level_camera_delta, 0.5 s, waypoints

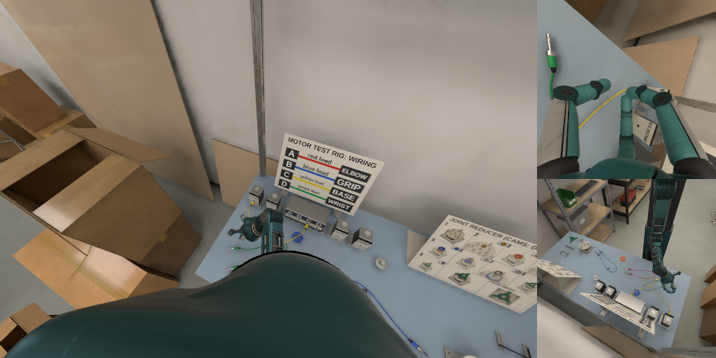R -107 793 332, -39 74 55, 43 -38 82, 18, tips 0 -35 152, 7 4 152, -7 4 152. Base. Camera 918, 0 81 59, 100 0 0

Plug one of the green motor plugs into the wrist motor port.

R486547481482458515498t500500499i498499499m502499499 B500500500
